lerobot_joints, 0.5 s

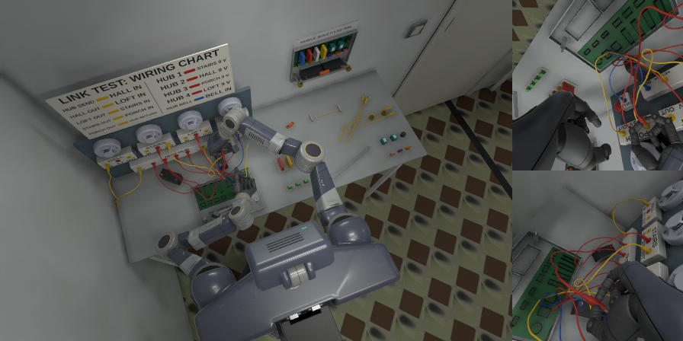R joints -1 85 -76 38 97 -77 -44, 593 52 238, -8 -16 -98, 15 97 -17, 1, tips 18 34 107, 19 55 108, 6 45 63, -10 43 56, -22 42 51. L joints 30 53 -88 125 10 -86 -102, 471 20 285, 99 -17 0, 4 26 97, 16, tips 15 -25 124, 15 -69 125, 6 -43 74, -10 -40 66, -21 -39 59. Torso joints 691. Base. Camera 17 76 1474, 34 -10 -93, -34 -94 -3
{"right_j1.pos": -0.6, "right_j2.pos": 85.3, "right_j3.pos": -76.3, "right_j4.pos": 38.5, "right_j5.pos": 96.8, "right_j6.pos": -76.7, "right_j7.pos": -43.8, "right_grip.pos": 1, "right_thumb_x.pos": 18.0, "right_thumb_y.pos": 34.4, "right_thumb_z.pos": 106.7, "right_index_x.pos": 18.9, "right_index_y.pos": 55.1, "right_index_z.pos": 107.8, "right_middle_x.pos": 6.4, "right_middle_y.pos": 44.8, "right_middle_z.pos": 62.9, "right_ring_x.pos": -10.2, "right_ring_y.pos": 42.7, "right_ring_z.pos": 55.6, "right_little_x.pos": -22.1, "right_little_y.pos": 42.2, "right_little_z.pos": 50.9, "left_j1.pos": 29.5, "left_j2.pos": 52.9, "left_j3.pos": -88.2, "left_j4.pos": 125.0, "left_j5.pos": 9.5, "left_j6.pos": -85.8, "left_j7.pos": -101.6, "left_grip.pos": 17, "left_thumb_x.pos": 15.0, "left_thumb_y.pos": -25.0, "left_thumb_z.pos": 124.3, "left_index_x.pos": 15.4, "left_index_y.pos": -68.5, "left_index_z.pos": 125.3, "left_middle_x.pos": 5.8, "left_middle_y.pos": -43.5, "left_middle_z.pos": 74.2, "left_ring_x.pos": -10.1, "left_ring_y.pos": -40.0, "left_ring_z.pos": 66.0, "left_little_x.pos": -21.0, "left_little_y.pos": -38.6, "left_little_z.pos": 59.3, "t1.pos": 691.2, "forward.pos": 0.0, "left.pos": 0.0, "turn_left.pos": 0.0}

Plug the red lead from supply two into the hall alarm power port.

{"right_j1.pos": -0.6, "right_j2.pos": 85.3, "right_j3.pos": -76.3, "right_j4.pos": 38.5, "right_j5.pos": 96.8, "right_j6.pos": -76.7, "right_j7.pos": -43.8, "right_grip.pos": 0, "right_thumb_x.pos": 18.3, "right_thumb_y.pos": 45.6, "right_thumb_z.pos": 102.1, "right_index_x.pos": 21.9, "right_index_y.pos": 41.3, "right_index_z.pos": 97.1, "right_middle_x.pos": 6.3, "right_middle_y.pos": 44.8, "right_middle_z.pos": 62.9, "right_ring_x.pos": -10.3, "right_ring_y.pos": 42.9, "right_ring_z.pos": 55.3, "right_little_x.pos": -21.7, "right_little_y.pos": 42.3, "right_little_z.pos": 51.1, "left_j1.pos": 36.8, "left_j2.pos": 53.0, "left_j3.pos": -90.9, "left_j4.pos": 116.1, "left_j5.pos": 11.1, "left_j6.pos": -70.8, "left_j7.pos": -106.2, "left_grip.pos": 17, "left_thumb_x.pos": 15.1, "left_thumb_y.pos": -25.3, "left_thumb_z.pos": 124.1, "left_index_x.pos": 15.0, "left_index_y.pos": -68.8, "left_index_z.pos": 125.1, "left_middle_x.pos": 5.7, "left_middle_y.pos": -43.7, "left_middle_z.pos": 74.4, "left_ring_x.pos": -10.1, "left_ring_y.pos": -39.9, "left_ring_z.pos": 66.1, "left_little_x.pos": -21.5, "left_little_y.pos": -39.0, "left_little_z.pos": 58.7, "t1.pos": 691.2, "forward.pos": 0.1, "left.pos": 0.0, "turn_left.pos": 0.0}
